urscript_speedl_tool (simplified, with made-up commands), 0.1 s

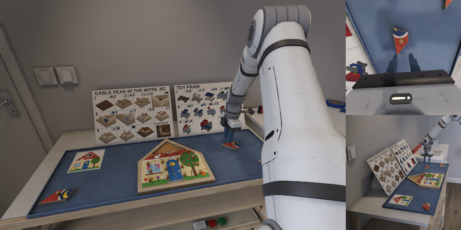R 269 477 658, 0 100 0, 15 0 -99, 30. Camera 548, 0 47 89, 100 1 0

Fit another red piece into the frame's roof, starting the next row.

speedl(in_tool([0.080, -0.006, 0.029, 0.00, 0.00, 0.00]), a=5)
rq_move(184)
